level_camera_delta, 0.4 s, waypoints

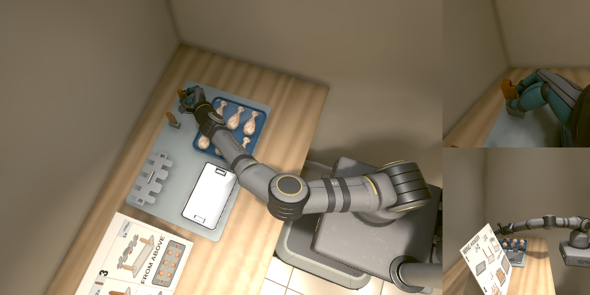R -201 904 529, -76 58 31, 38 0 93, 6, tips 13 28 105, 18 46 106, 4 47 106. Base. Camera 964, -8 93 35, 100 8 0

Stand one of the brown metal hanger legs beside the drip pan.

R500480500500500500494t500511496i499492497m500497500 B500500500
